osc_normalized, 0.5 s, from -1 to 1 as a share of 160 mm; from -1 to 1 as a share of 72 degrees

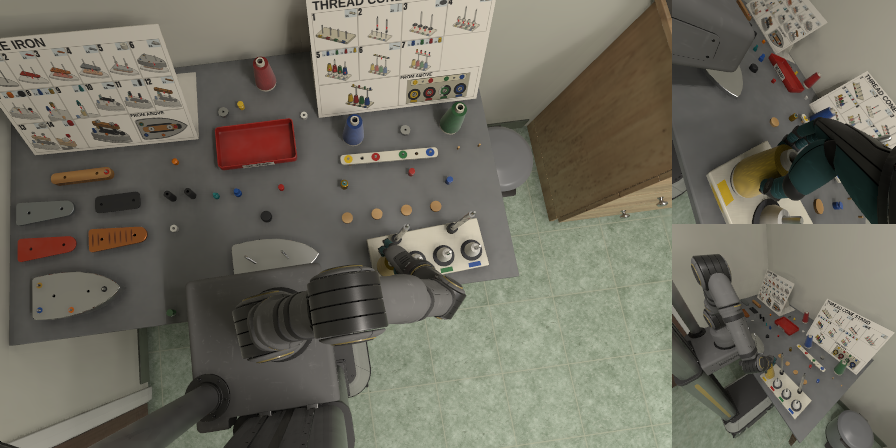R 155 -259 100, -1 0 -100, 92 39 0, 41, tips 13 13 105, 18 66 106, 3 66 106. Base. Camera 64 -116 1095, 19 -3 -98, -15 -99 0

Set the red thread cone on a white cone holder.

[0.002, -0.001, 0.011, 0.000, 0.000, 0.000, -0.55, 0.000, -0.067, 0.000, -0.006, 0.053, 0.001, 0.006, 0.069, 0.000, 0.000, 0.000, 0.000]
